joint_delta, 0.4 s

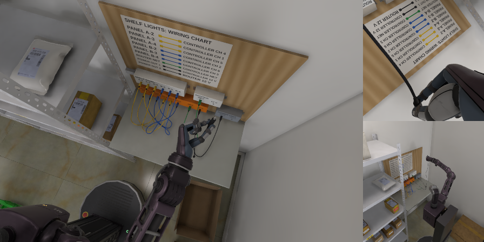R joints -2 135 0 76 -7 10 42, 552 -495 1473, 75 -65 9, 66 74 -13, 2, tips 11 28 105, 14 47 106, 5 37 56, -8 35 49, -18 34 45. Torso joints 705. Base. Camera 370 -474 1977, 31 10 -94, 32 -95 1

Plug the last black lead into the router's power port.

R500500500500500500500498t501511497i501490497m500500500r500500500l500500500 B500500500
